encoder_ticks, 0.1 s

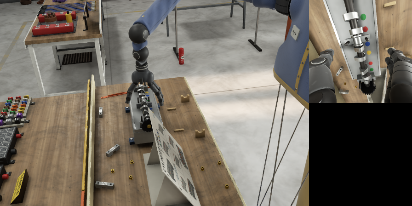R joints 95 55 -114 103 -70 -3 -25, 717 -405 173, 0 -1 -100, -96 29 0, 152, tips 0 -89 178, 15 88 178, -15 88 178. Torso joints 889. Base. Camera 873 1090 1081, -12 -84 -52, -98 17 -5
3123,2669,749,3222,1253,2019,1761,152,0,-89,178,15,88,178,-15,88,178,889,0,0,2048

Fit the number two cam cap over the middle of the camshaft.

3123,2669,749,3222,1253,2019,1761,152,0,-93,176,15,91,178,-15,90,178,889,0,0,2048
